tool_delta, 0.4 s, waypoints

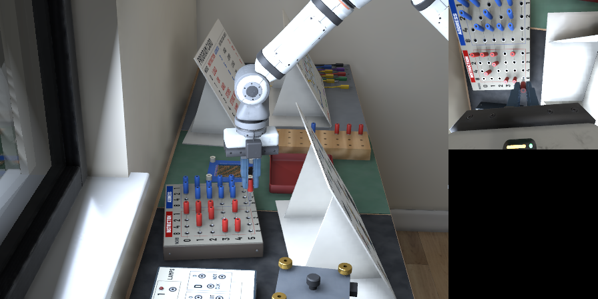R 54 727 1368, 0 100 0, 99 0 12, 12. Base. Camera 880, 0 43 90, 100 0 0

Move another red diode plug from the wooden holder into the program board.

R477494518501500508488 B500500500
